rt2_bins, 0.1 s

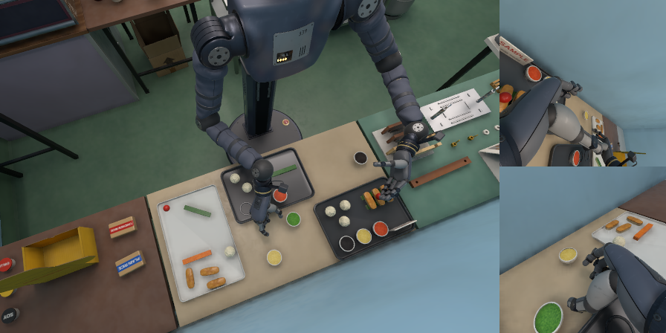R 563 -216 73, 55 33 -77, 51 -86 0, 45, tips 15 6 124, 15 88 125, 7 43 74, -10 41 65, -21 39 58. L 570 152 222, 4 -99 9, -93 0 36, 96, tips 15 12 123, 21 -106 124, 4 -106 125, -13 -107 122, -28 -104 102. Base. Camera 620 -319 1041, -29 10 -95, 36 93 -1

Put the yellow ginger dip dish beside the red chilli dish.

0 142 119 128 127 128 126 136 128 128 128 128 128 128 128 128 128 128 127 129 128 128 128 128 128 128 128 128 128 0 128 128 128 128 128 128 128 128 128 128 128 128 128 128 128 128 128 128
